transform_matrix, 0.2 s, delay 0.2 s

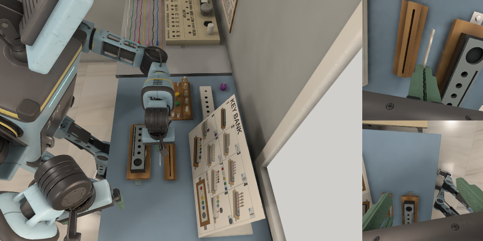R 394 -331 304, 0 -1 -100, -87 -50 0, 110. L 467 -22 81, 0 0 -100, -97 -25 0, 2. Base. Camera 609 -436 920, -9 55 -83, 98 19 2
right matrix: 0.502 -0.865 0.004 0.394 -0.865 -0.502 -0.008 -0.331 0.008 0.001 -1.000 0.304; gripper: 0.110
left matrix: 0.247 -0.969 -0.001 0.467 -0.969 -0.247 -0.002 -0.022 0.001 0.002 -1.000 0.081; gripper: 0.002
base: 0.000 0.000 0.000

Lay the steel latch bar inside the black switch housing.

right matrix: 0.502 -0.865 0.004 0.394 -0.865 -0.502 -0.008 -0.331 0.009 0.001 -1.000 0.305
left matrix: 0.247 -0.969 -0.007 0.386 -0.969 -0.247 0.001 0.002 -0.002 0.007 -1.000 0.089; gripper: 0.000
